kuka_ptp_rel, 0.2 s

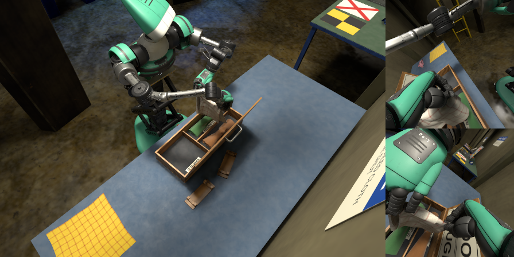R joints 103 17 -73 56 111 -83 -46, 580 0 1094, -1 0 -100, 3 100 0, 0, tips 17 42 125, 22 53 126, 5 45 124, -12 47 121, -28 49 109. L joints 85 29 -52 101 98 -88 -17, 433 -6 1094, -4 0 -100, -3 100 0, 0, tips 12 -59 117, 20 -51 122, 3 -65 124, -12 -58 121, -27 -60 109. Torso joints 238. Base. Camera 1061 -678 2069, -40 40 -82, 69 72 2

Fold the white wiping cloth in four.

R: PTP_REL {A1 0.01, A2 -0.22, A3 -0.03, A4 -0.36, A5 -0.01, A6 -0.05, A7 -0.14}
L: PTP_REL {A1 -0.04, A2 0.02, A3 0.01, A4 -0.13, A5 0.03, A6 -0.01, A7 -0.14}
SET_base({forward 0.2, left -52.3, turn_left -0.11})
